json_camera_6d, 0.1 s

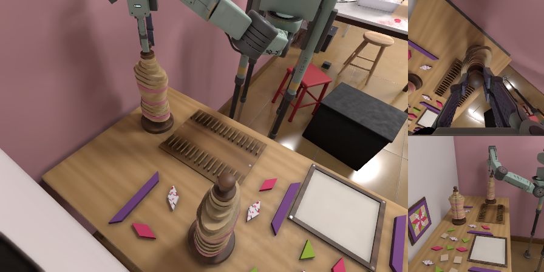R -181 -291 695, -6 65 76, -4 -76 65, 29. Base. Camera 695, 6 -65 -76
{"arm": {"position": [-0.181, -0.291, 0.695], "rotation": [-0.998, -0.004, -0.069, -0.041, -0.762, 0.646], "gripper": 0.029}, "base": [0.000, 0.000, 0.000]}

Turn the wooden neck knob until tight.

{"arm": {"position": [-0.181, -0.291, 0.695], "rotation": [-0.998, -0.006, -0.068, -0.039, -0.762, 0.647], "gripper": 0.018}, "base": [0.000, 0.000, 0.000]}
